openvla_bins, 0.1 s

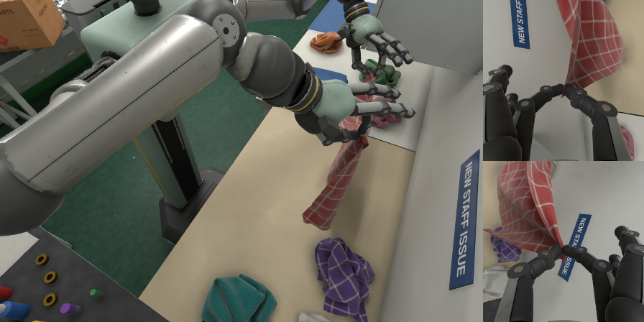R 212 -55 468, 78 29 56, 62 -54 -58, 0, tips 0 -11 144, 23 78 145, 0 5 144, -23 78 145. L 361 -242 700, 32 94 7, -45 9 89, 0, tips 0 8 143, 23 -78 145, 0 -5 144, -23 -78 145. Base. Camera 1592, -4 -59 -81

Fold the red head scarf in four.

128 132 133 128 125 128 0 128 128 128 128 128 128 128 128 128 128 128 128 132 121 125 135 137 131 0 128 128 128 128 128 128 128 128 128 128 128 128 128 128 128
